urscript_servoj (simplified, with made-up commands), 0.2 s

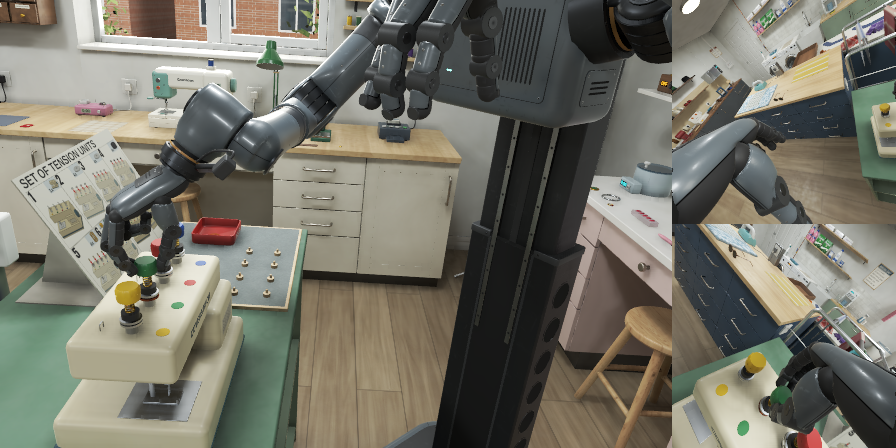R joints 36 24 -42 85 8 -79 64, 661 -124 255, 0 0 -100, 95 -30 0, 22, tips 17 26 124, 25 64 124, 6 65 125, -13 40 62. L joints 37 67 -12 127 61 -95 48, 548 258 542, 0 0 -100, -100 0 0, 96, tips 17 13 122, 29 -106 123, 6 -107 125, -18 -107 121. Torso joints 865. Camera 857 515 597, -59 -70 -40, -78 62 6
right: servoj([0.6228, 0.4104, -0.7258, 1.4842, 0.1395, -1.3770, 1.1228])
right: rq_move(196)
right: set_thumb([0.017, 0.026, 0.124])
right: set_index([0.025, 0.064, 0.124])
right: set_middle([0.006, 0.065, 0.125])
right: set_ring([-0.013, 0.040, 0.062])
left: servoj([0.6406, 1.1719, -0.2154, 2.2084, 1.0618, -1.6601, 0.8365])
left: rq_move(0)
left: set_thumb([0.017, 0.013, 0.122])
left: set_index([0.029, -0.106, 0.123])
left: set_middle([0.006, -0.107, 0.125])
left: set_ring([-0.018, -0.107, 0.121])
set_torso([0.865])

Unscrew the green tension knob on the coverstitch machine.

right: servoj([0.6104, 0.5658, -0.7214, 1.5715, 0.4641, -1.1143, 0.6183])
right: rq_move(236)
right: set_thumb([0.018, 0.042, 0.120])
right: set_index([0.025, 0.060, 0.123])
right: set_middle([0.006, 0.057, 0.122])
right: set_ring([-0.013, 0.040, 0.059])
left: servoj([0.6392, 1.1726, -0.2154, 2.2081, 1.0610, -1.6592, 0.8355])
